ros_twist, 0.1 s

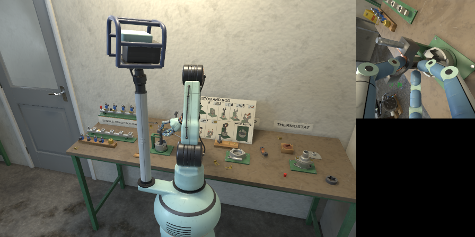R 340 262 147, -1 78 -62, 1 -62 -78, 18, tips 0 -27 147, 10 6 147, -10 6 147. Base. Camera -926 -234 996, 83 26 -49, 28 -96 -3

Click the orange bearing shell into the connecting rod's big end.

twist: {linear: {x: -0.008, y: 0.014, z: 0.001}, angular: {x: 0.00, y: 0.00, z: 0.00}}
gripper: {position: 0.015}
thumb: {thumb_x: 0.000, thumb_y: 0.000, thumb_z: 0.000}
index: {index_x: 0.000, index_y: 0.000, index_z: 0.000}
middle: {middle_x: 0.000, middle_y: 0.000, middle_z: 0.000}
cmd_vel: {linear: {x: 0.000, y: 0.000}, angular: {z: 0.00}}
